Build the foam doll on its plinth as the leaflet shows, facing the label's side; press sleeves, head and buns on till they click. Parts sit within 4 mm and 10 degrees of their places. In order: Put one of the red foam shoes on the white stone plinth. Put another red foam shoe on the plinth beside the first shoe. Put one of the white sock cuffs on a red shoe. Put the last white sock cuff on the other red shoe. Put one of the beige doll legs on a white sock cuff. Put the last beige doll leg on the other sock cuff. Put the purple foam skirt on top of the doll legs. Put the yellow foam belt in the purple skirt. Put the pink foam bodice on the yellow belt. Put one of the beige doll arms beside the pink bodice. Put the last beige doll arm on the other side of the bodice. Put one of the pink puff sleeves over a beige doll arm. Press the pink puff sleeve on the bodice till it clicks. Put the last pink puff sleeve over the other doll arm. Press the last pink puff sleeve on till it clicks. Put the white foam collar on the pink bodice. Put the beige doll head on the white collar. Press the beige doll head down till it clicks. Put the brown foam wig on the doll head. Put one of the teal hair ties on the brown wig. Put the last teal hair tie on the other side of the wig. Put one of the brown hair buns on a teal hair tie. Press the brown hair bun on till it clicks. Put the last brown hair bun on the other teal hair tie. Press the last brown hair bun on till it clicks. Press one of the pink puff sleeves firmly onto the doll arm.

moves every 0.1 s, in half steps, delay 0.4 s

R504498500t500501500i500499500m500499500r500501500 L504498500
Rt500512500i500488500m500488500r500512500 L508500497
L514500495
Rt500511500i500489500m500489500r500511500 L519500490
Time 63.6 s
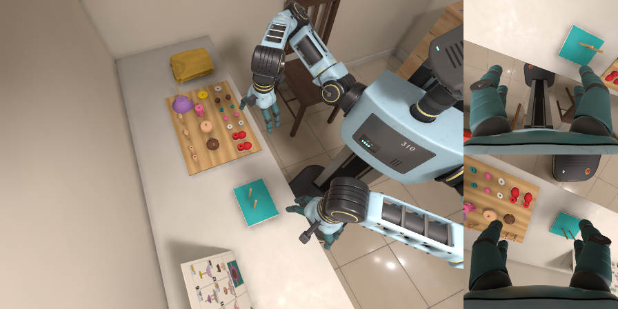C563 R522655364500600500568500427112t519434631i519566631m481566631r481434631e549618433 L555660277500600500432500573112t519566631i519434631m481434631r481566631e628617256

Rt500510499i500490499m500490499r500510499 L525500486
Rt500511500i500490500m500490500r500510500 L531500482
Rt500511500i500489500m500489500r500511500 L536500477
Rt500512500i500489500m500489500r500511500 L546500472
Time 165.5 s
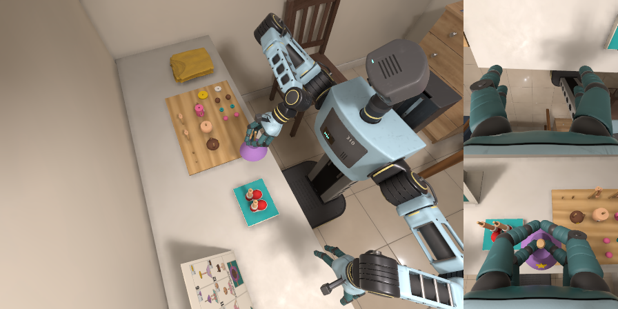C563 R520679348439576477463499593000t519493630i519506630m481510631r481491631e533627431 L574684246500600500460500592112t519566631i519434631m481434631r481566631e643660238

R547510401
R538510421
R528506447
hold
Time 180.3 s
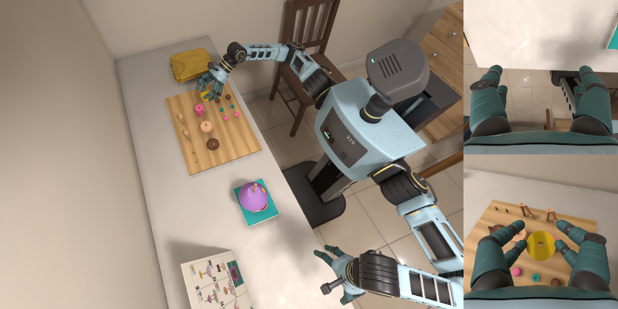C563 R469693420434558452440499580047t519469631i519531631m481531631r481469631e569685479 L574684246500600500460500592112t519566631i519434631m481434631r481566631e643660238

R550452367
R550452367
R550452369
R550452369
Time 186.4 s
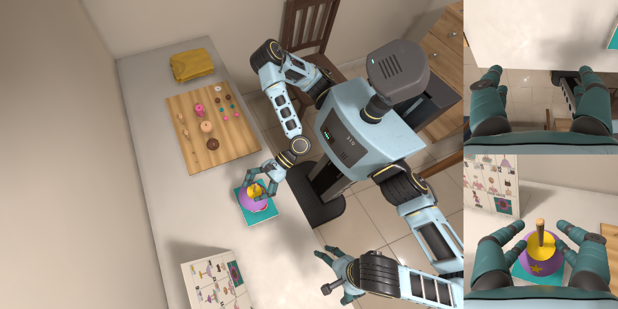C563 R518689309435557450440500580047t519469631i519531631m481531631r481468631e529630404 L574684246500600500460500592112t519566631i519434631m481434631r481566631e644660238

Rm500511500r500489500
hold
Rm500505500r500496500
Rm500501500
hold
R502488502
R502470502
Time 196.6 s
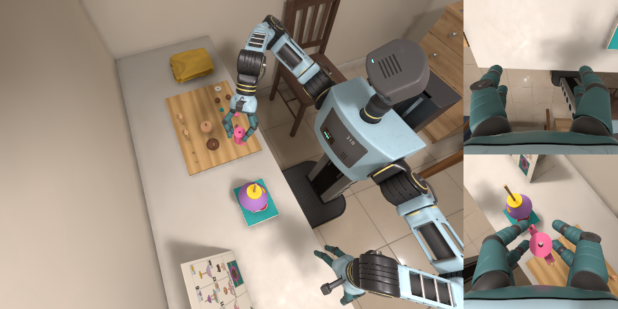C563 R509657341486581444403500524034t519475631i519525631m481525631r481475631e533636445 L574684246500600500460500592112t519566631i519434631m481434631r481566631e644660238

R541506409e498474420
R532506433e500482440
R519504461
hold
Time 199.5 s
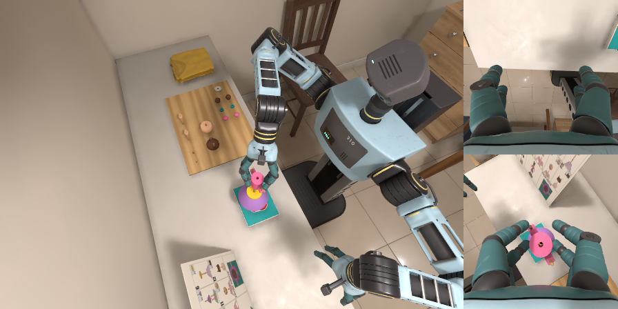C563 R518660307490581442401500516034t519475631i519525631m481525631r481475631e530628414 L574684246500600500460500592112t519566631i519434631m481434631r481566631e644660238

R502570504e492514504
R500566504e492514504
R502552504m500498499e492512502
R502538504
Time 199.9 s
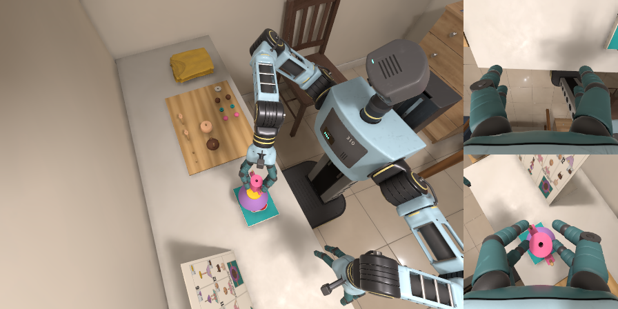C563 R518667307490581442401500516034t519475631i519525631m481525631r481475631e528630415 L574684246500600500460500592112t519566631i519434631m481434631r481566631e644660238

R502522504
Rr500503500
hold
hold
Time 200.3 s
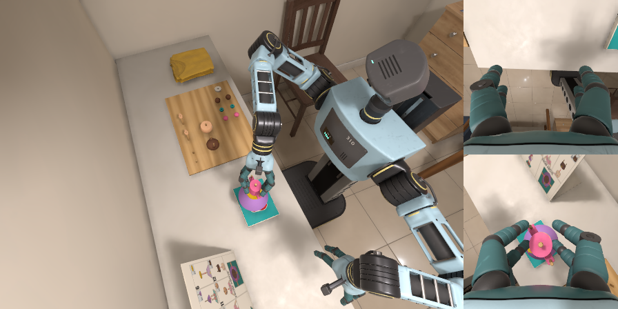C563 R518677307490581442401500516034t519475631i519525631m481525631r481475631e527632415 L574684246500600500460500592112t519566631i519434631m481434631r481566631e644660238

hold
hold
Rt500490500i500510500m500509500r500492500
Rm500511500r500490500
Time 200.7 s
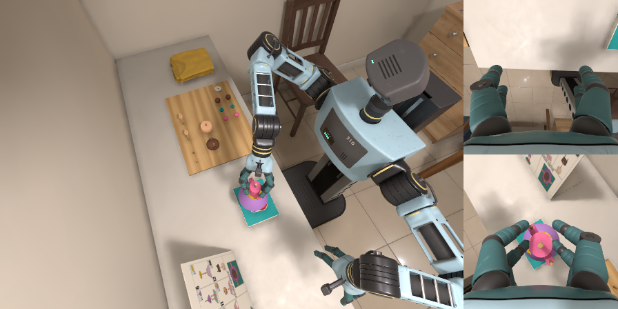C563 R518680307490581442401500516034t519475631i519525631m481525631r481475631e527632415 L574684246500600500460500592112t519566631i519434631m481434631r481566631e644660238

Rm500511500r500489499
Ri500504500m500505500r500494500
Rm500501500r500498500
hold
R502488502
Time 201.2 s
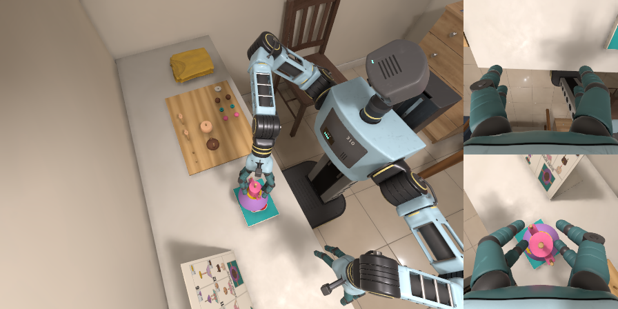C563 R518680307490581442401500516052t519466631i519534631m481535631r481466631e527632415 L574684246500600500460500592112t519566631i519434631m481434631r481566631e644660238

R502472502
R500442504
R498412510
R489408534
R474428569
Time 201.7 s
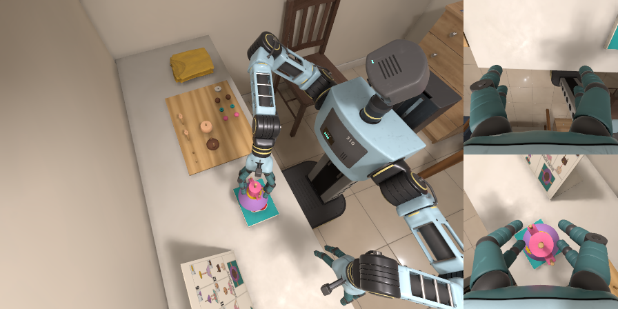C563 R518679307490581442401500516053t519465631i519534631m481535631r481465631e527632415 L574684246500600500460500592112t519566631i519434631m481434631r481566631e644660238

R459460603500502500500e504510586
R448486623500504500500e505522602
R442504622502514498500t500501500i500499500m500499500r500501500e509524596
R439518612506526498500e512522580
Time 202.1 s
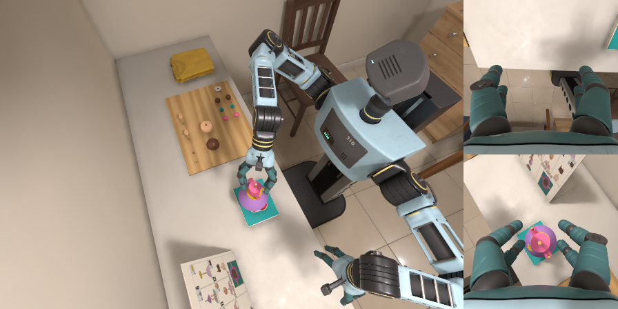C563 R517665311490581442401500517053t519465631i519534631m481535631r481465631e528630419 L574684246500600500460500592112t519566631i519434631m481434631r481566631e644660238

R441526592510536496500t500503500i500496500m500496500r500504500e512514556
R444528568510544496500t500508498i500488498m500488498r500512498e511502532
R450530553512546496500t500503499i500495499m500495499r500505499
R453530543510548496500t500499500i500502500m500501500r500499500
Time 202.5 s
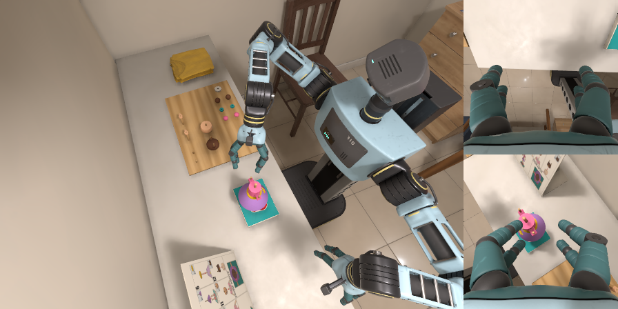C563 R508664329487581443403500522052t519466631i519534631m481535631r481466631e530633434 L574684246500600500460500592112t519566631i519434631m481434631r481566631e644660238

R455530539510548496500t500497501i500505501m500504501r500496501
R455530539510550494500
R453530539510550494500t500501500i500501500m500500501r500499500
R453530539510550494500
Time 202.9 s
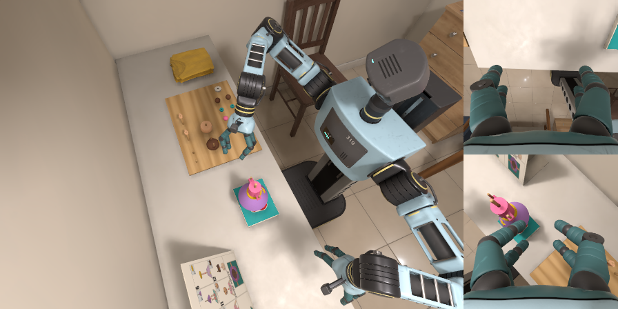C563 R500668338478584451409501542040t519471630i519527630m481527630r481473630e531634439 L574684246500600500460500592112t519566631i519434631m481434631r481566631e644660238

R455530539508548494500t500502499i500496499m500496499r500504499
R455528539508548494500t500507499i500489498m500489498r500511498e500490484
R455528539506548492500t500503500i500496500m500495499r500504500e500492484
R455528539506548492500t500508499i500489498m500488498r500511498
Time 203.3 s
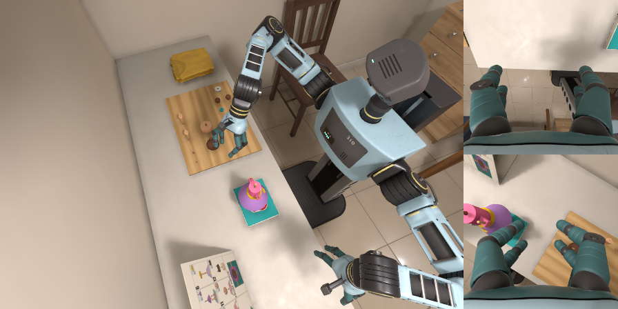C563 R491674345468588464426501567046t519469631i519531631m481531631r481469631e532633438 L574684246500600500460500592112t519566631i519434631m481434631r481566631e644660238

R455530539506548492500t500498501i500504501m500504501r500496501
R455530541506548492500
R455530543504548492500t500497501i500506501m500507501r500494501
R457528543504548490500
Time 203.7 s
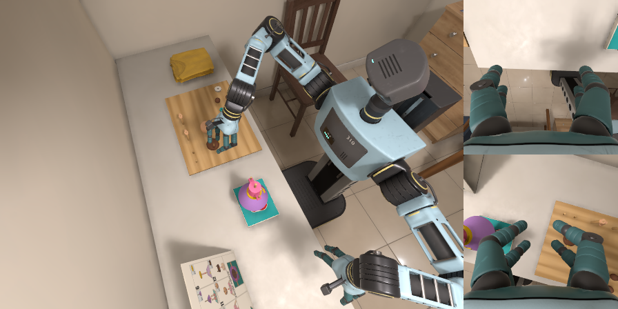C563 R485678350465590475443501582035t519473630i519525630m481524630r481475630e531632435 L574684246500600500460500592112t519566631i519434631m481434631r481566631e644660238

R457528543502548490500t500501500i500500501m500501500r500500501
R457528541502548490500i500499500
R457530541502548490500t500502500i500496500m500496500r500504500
R457530541502548492500t500507498i500489497m500489497r500511497
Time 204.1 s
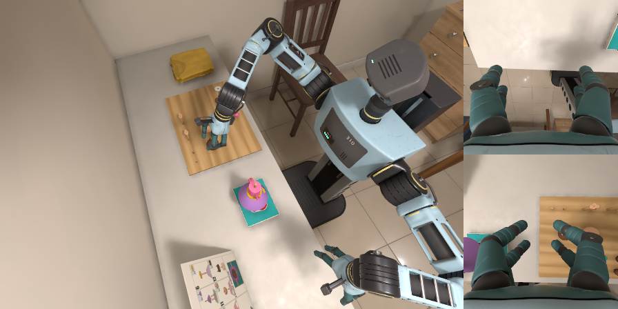C563 R477683357464593487467500594039t519472631i519527631m481527631r481473631e530632433 L574684246500600500460500592112t519566631i519434631m481434631r481566631e644660238

R457530543500548492500t500502500i500496500m500497500r500504499e480524483
R457530543500548492500i500501500m500501500r500499500
R459530545498548490500i500504501m500504501r500496501
R459528543498546490500m500502501e478534483
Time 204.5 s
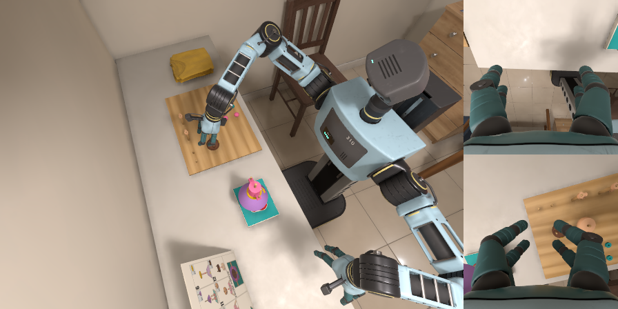C563 R470688363468595497493500600036t519474631i519526631m481526631r481474631e528634430 L574684246500600500460500592112t519566631i519434631m481434631r481566631e644660238

R459528543498546490500t500501500i500500501r500499500e478536483
R459530543496548492500
R461530545496548492500t500502499i500497499m500497499r500504499
R461530545496548492500t500507498i500489497m500489497r500511497
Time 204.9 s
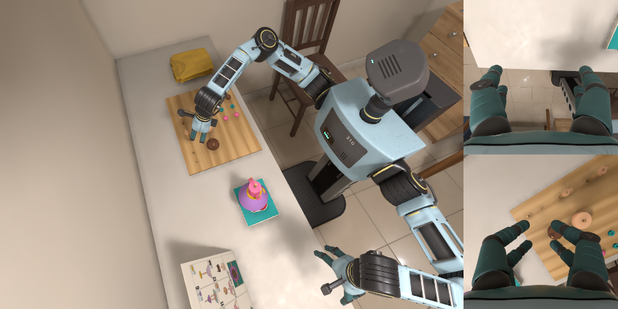C563 R463693370474596505519500598032t519476631i519524631m481524630r481476631e525638427 L574684246500600500460500592112t519566631i519434631m481434631r481566631e644660238

R461530545496548492500t500502500i500496499m500496499r500503500
R459534545494548492500t500507498i500489497m500490497r500509497
R453540549494542494500t500497502i500504502m500504502r500496502
R444552554494536496500t500497501
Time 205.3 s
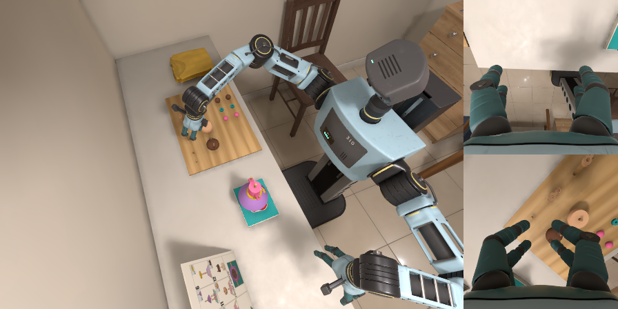C563 R456698377481598509544500590030t519477630i519523631m481524631r481477630e522643425 L574684246500600500460500592112t519566631i519434631m481434631r481566631e644660238

R444554554496526498500i500507502
R453550545
R469534531
R483518518
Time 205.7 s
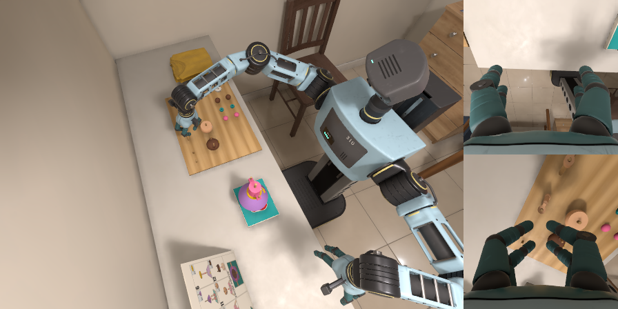C563 R449704384489599510565500576020t519481630i519517630m481518630r481483629e519649421 L574684246500600500460500592112t519566631i519434631m481434631r481566631e644660238

hold
hold
R502500502
hold
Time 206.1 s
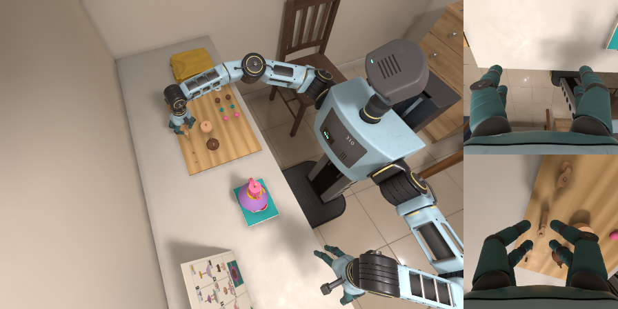C563 R442711391491599509572500570028t519478631i519522631m481522631r481479631e517655417 L574684246500600500460500592112t519566631i519434631m481434631r481566631e644660238

hold
hold
hold
hold
hold
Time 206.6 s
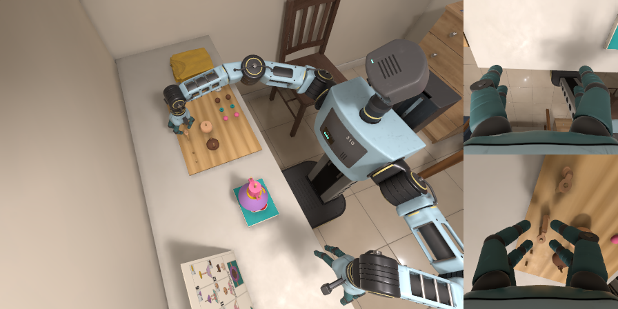C563 R441712391490599510572500570029t519478631i519522631m481522631r481479631e517655417 L574684246500600500460500592112t519566631i519434631m481434631r481566631e644660238

hold
R504498500
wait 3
R504510502500502500500
R504522502
R504530502
R502530502
R502520502
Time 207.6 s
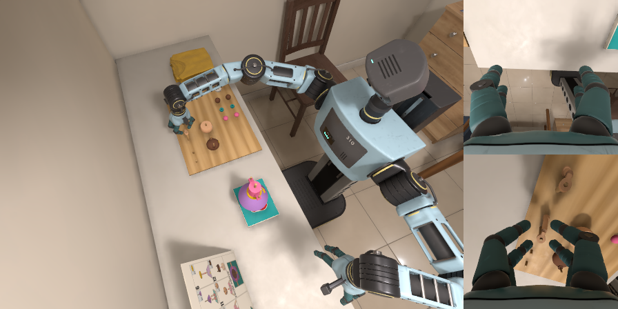C563 R442712391490599510572500569029t519478631i519522631m481522631r481478631e517655417 L574684246500600500460500592112t519566631i519434631m481434631r481566631e644660238

hold
R502502500500500500500
Rt500505500i500495500m500495500r500505500
hold
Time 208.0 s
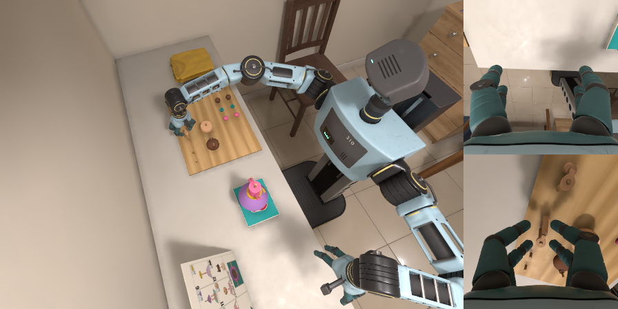C563 R442717391490599510572500569029t519478631i519522631m481522631r481478631e517657417 L574684246500600500460500592112t519566631i519434631m481434631r481566631e644660238

Rt500505500i500495500m500495500r500505500
R504500502t500505500i500495500m500495500r500505500
Rt500503499i500495498m500495498r500505498
Rt500510496i500485494m500485494r500515494
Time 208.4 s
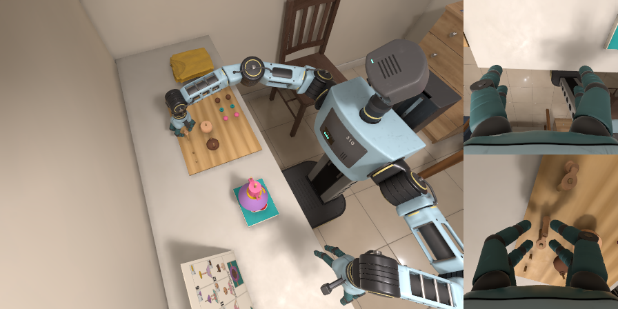C563 R442717391490599510572500569022t519481631i519519631m481519631r481481631e517657417 L574684246500600500460500592112t519566631i519434631m481434631r481566631e644660238

Rt500503499i500495498m500494498r500506498
R502498502t500508497i500487495m500484494r500516494
Rt500512495i500482491m500475488r500525488
Rt500512494i500482490m500474486r500526486
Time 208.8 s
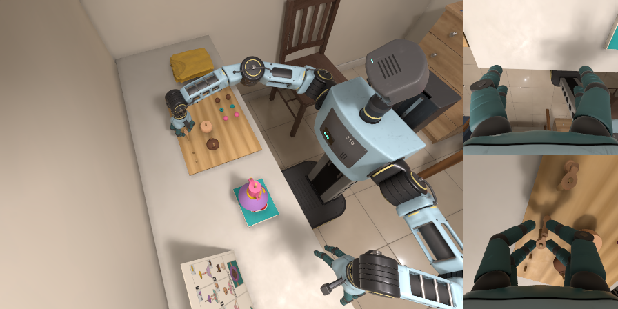C563 R442717391490599510572500569010t519486630i519513630m481515630r481486630e517657417 L574684246500600500460500592112t519566631i519434631m481434631r481566631e644660238

Rt500494503i500510504m500501501r500499501
Rt500493503r500498501
Rt500493503i500511504m500502501r500498501
hold
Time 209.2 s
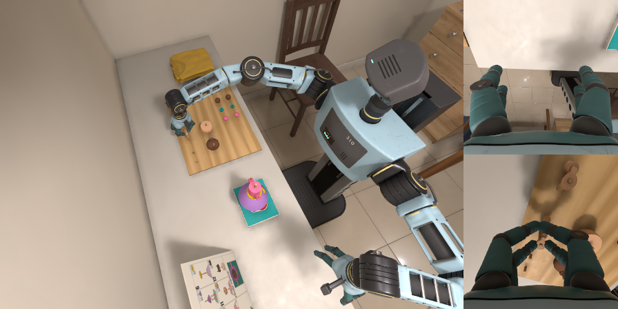C563 R442717391490599510572500569000t519493628i519504626m481513630r481488630e517657417 L574684246500600500460500592112t519566631i519434631m481434631r481566631e644660238

Ri500503501
R502490502t500500501i500500501m500499500
R502472502
R504446500t500501500m500498500r500501500
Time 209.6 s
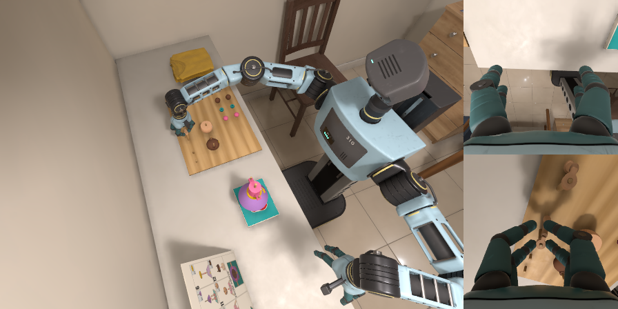C563 R442717391490599510572500569012t519486631i519514630m481515631r481485631e517657417 L574684246500600500460500592112t519566631i519434631m481434631r481566631e644660238

R508416498
R522398489r500502500
R541392473m500497500
R563402456m500497499
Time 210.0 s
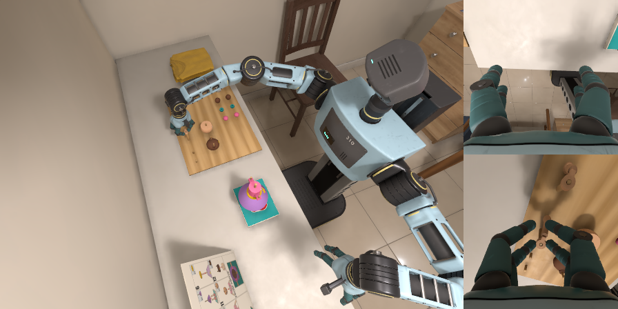C563 R442714391490599510572500569012t519486632i519514631m481516632r481485631e517656417 L574684246500600500460500592112t519566631i519434631m481434631r481566631e644660238

R584418442r500503499e523438523
R598434433e525442523
R606446427
R608452425
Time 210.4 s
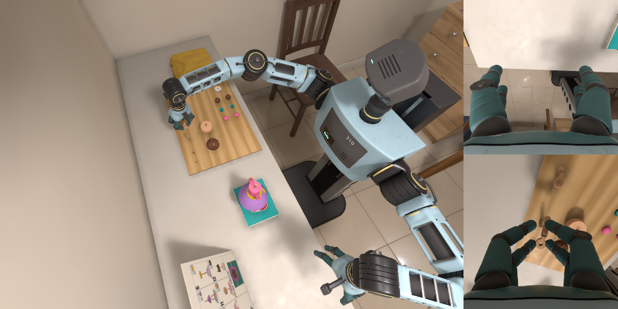C563 R446698387490599510572501569011t519486631i519514631m481515632r481485632e519648419 L574684246500600500460500592112t519566631i519434631m481434631r481566631e644660238

R610452423m500497498r500504498
R610452423
R610452423
R608454423m500496499
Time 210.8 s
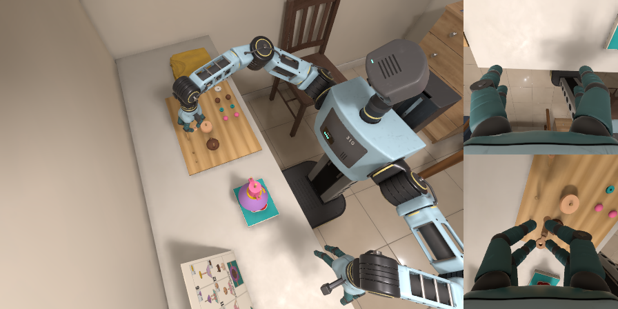C563 R462688376489599510572501569011t519486631i519514631m481515632r481485632e524639423 L574684246500600500460500592112t519566631i519434631m481434631r481566631e644660238

R608456421m500496499e519464465
R602460417e519464455
R599466411r500504499e520468443
R589476406m500495499e516476430
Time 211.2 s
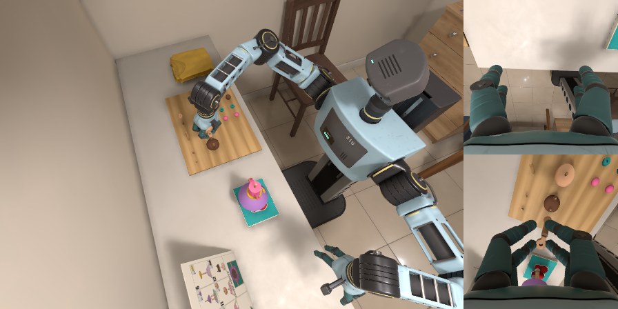C563 R478680363489599510572501569011t519486631i519514631m481515631r481485631e527633422 L574684246500600500460500592112t519566631i519434631m481434631r481566631e644660238

R581486400
R571494398
R561502398
R549504407
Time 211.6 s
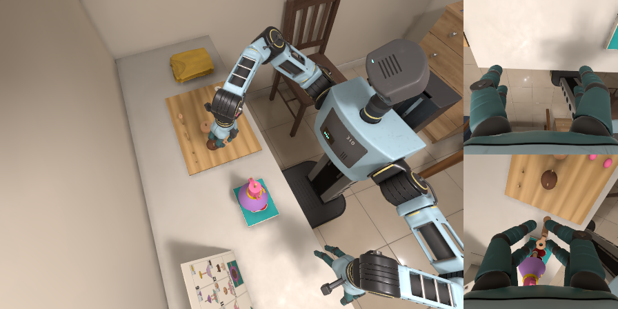C563 R494674350489599511572500569011t519486631i519514631m481515631r481485631e530627414 L574684246500600500460500592112t519566631i519434631m481434631r481566631e644660238

R536506427m500495498r500505498
R523506453
R513504476498498500500
hold
